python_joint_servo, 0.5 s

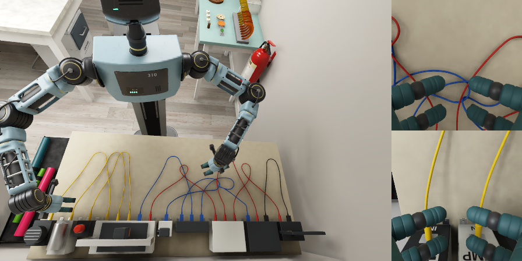R joints 51 66 -64 84 76 -78 -62, 479 -420 71, 0 0 -100, 21 98 0, 19, tips 19 -18 109, 19 18 109, -19 18 109, -19 -18 109. L joints 65 62 -81 105 75 -81 -39, 450 278 101, 0 0 -100, -13 99 0, 22, tips 19 19 109, 19 -19 109, -19 -19 109, -19 19 109. Torso joints 797. Base. Camera 643 25 984, -42 21 -88, 22 97 13
right.servo_j([0.896, 1.146, -1.124, 1.461, 1.325, -1.365, -1.075])
right.gripper.move(0.019)
right.move_thumb(0.019, -0.018, 0.109)
right.move_index(0.019, 0.018, 0.109)
right.move_middle(-0.019, 0.018, 0.109)
right.move_ring(-0.019, -0.018, 0.109)
left.servo_j([1.143, 1.078, -1.406, 1.840, 1.315, -1.417, -0.674])
left.gripper.move(0.022)
left.move_thumb(0.019, 0.019, 0.109)
left.move_index(0.019, -0.019, 0.109)
left.move_middle(-0.019, -0.019, 0.109)
left.move_ring(-0.019, 0.019, 0.109)
torso.move(0.797)
base.move(0.000, 0.000, 0.000)

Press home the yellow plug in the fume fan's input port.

right.servo_j([0.817, 1.119, -1.127, 1.264, 1.351, -1.246, -1.248])
right.gripper.move(0.018)
right.move_thumb(0.019, -0.017, 0.109)
right.move_index(0.019, 0.017, 0.109)
right.move_ring(-0.019, -0.017, 0.109)
left.move_ring(-0.019, 0.018, 0.109)
